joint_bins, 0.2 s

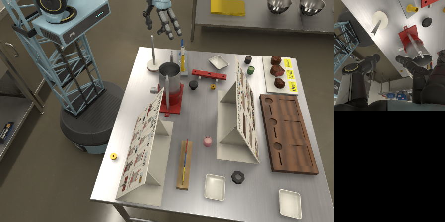R joints -39 18 -13 122 -11 49 42, 517 180 318, -2 -25 -97, 99 -12 1, 41, tips 0 -36 176, 30 124 157, 0 28 178, -30 122 159. Torso joints 567. Base. Camera 1127 -638 1024, -33 48 -81, 84 54 -2

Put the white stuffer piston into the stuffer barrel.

120 129 129 131 132 129 149 62 128 128 129 128 130 127 128 135 130 128 129 127 128 128 128 128
